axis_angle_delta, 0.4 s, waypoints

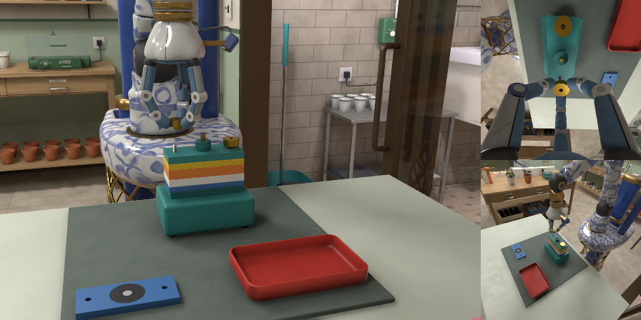R 455 -27 193, 1 1 -100, 89 -46 0, 21, tips 0 -19 146, 16 9 146, -16 9 146. Base. Camera 1204 -159 365, -91 29 -30, 30 95 1

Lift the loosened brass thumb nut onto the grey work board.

position: 3.5 8.5 0.3; rotation: 0.00 0.07 1.00 4.7; gripper: 0.6; thumb: 0.0 0.7 -0.3; index: -0.9 -0.5 -0.4; middle: 0.9 -0.6 -0.4
base: 0.0 0.0 0.0
